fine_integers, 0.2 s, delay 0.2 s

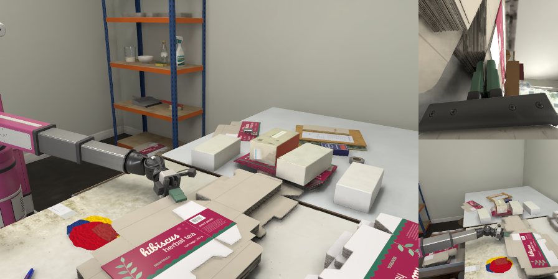R 967 172 52, 92 -33 -22, 23 -3 97, 2. Camera 1578 -505 581, -56 76 -34, 80 60 1
96717,17174,5217,15085,11146,8282,249

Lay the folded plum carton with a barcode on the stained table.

96663,17095,5380,14862,10981,8419,316
